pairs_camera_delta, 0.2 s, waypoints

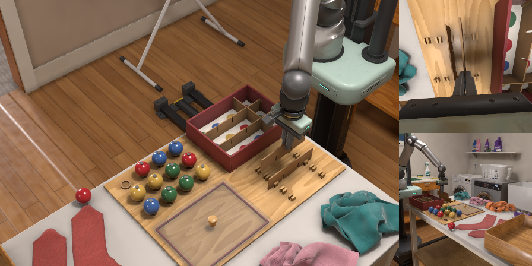R 249 31 1606, 1 70 71, -66 -53 53, 2. Base. Camera 1275, -1 -70 -72

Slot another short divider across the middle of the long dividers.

position x=-9 y=-28 z=-15 rotation rx=+0.1 ry=-3.8 rz=-4.5 grip=-2 | base forward=+0 left=+1 turn_left=+0.0
